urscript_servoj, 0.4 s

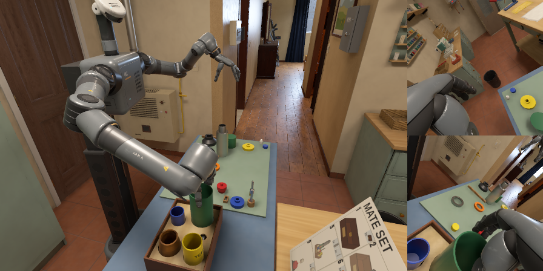R joints 45 82 -68 57 -41 84 63, 501 -466 176, -1 1 -100, 0 100 1, 84, tips 17 -4 124, 28 97 125, 6 97 125, -13 42 59. L joints 42 60 -21 125 53 -96 51, 567 214 376, 0 0 -100, -100 0 0, 96, tips 17 13 122, 29 -106 123, 6 -107 125, -18 -107 121. Torso joints 801. Base. Camera 589 -1010 663, -12 88 -46, 99 11 -4
servoj([0.7929, 1.4380, -1.1909, 0.9943, -0.7090, 1.4688, 1.1029]) # right
rq_move(31) # right
set_thumb([0.017, -0.004, 0.124]) # right
set_index([0.028, 0.097, 0.125]) # right
set_middle([0.006, 0.097, 0.125]) # right
set_ring([-0.013, 0.042, 0.059]) # right
servoj([0.7302, 1.0437, -0.3702, 2.1730, 0.9296, -1.6839, 0.8946]) # left
rq_move(0) # left
set_thumb([0.017, 0.013, 0.122]) # left
set_index([0.029, -0.106, 0.123]) # left
set_middle([0.006, -0.107, 0.125]) # left
set_ring([-0.018, -0.107, 0.121]) # left
set_torso([0.801])
set_base([0.000, 0.000, 0.0000])

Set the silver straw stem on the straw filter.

servoj([0.8837, 1.4179, -1.1682, 1.0105, -0.7260, 1.4117, 1.3276]) # right
rq_move(120) # right
set_thumb([0.017, 0.013, 0.124]) # right
set_index([0.026, 0.078, 0.125]) # right
set_middle([0.006, 0.076, 0.125]) # right
set_ring([-0.014, 0.040, 0.067]) # right
servoj([0.7325, 1.0421, -0.3733, 2.1690, 0.9284, -1.6829, 0.8936]) # left
set_base([0.000, 0.000, -0.0002])
